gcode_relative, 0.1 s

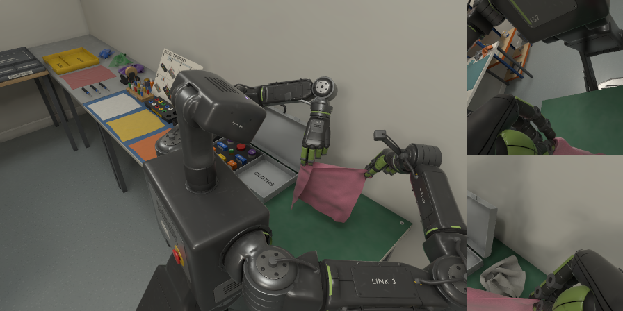R 548 -46 305, -22 39 -90, 88 47 -1, 0, tips 16 43 124, 26 49 125, 6 46 125, -10 43 56, -22 42 51. L 424 91 316, 1 -1 -100, 76 65 1, 0, tips 17 -50 122, 23 -63 124, 4 -50 123, -10 -43 56, -22 -42 51. Base. Camera -154 -446 937, 39 68 -62, 86 -51 -2

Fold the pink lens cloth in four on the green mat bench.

T1 G91 G1 X0.0 Y-0.1 Z1.5 A-0.4 B-0.1 C-0.2 S0.0
T2 G91 G1 X-0.2 Y0.6 Z-1.2 A0.1 B0.1 C0.2 S0.0
